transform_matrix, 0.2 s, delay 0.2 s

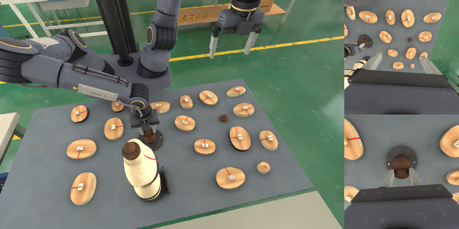R 401 81 89, 0 0 -100, -1 100 0, 42. L 330 398 388, 0 0 -100, 0 100 0, 110. Base. Camera 761 137 691, -58 9 -81, 17 99 -2
right matrix: -1.000 -0.013 0.004 0.401 -0.013 1.000 -0.004 0.081 -0.004 -0.004 -1.000 0.089; gripper: 0.042
left matrix: -1.000 0.000 -0.003 0.330 0.000 1.000 -0.002 0.398 0.003 -0.002 -1.000 0.388; gripper: 0.110
base: 0.000 0.000 0.000

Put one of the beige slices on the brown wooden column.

right matrix: -1.000 -0.014 0.003 0.408 -0.014 1.000 0.004 0.054 -0.003 0.004 -1.000 0.117; gripper: 0.045
left matrix: -0.987 0.159 -0.005 0.328 0.159 0.987 -0.003 0.347 0.005 -0.004 -1.000 0.355; gripper: 0.060
base: 0.000 0.000 0.001
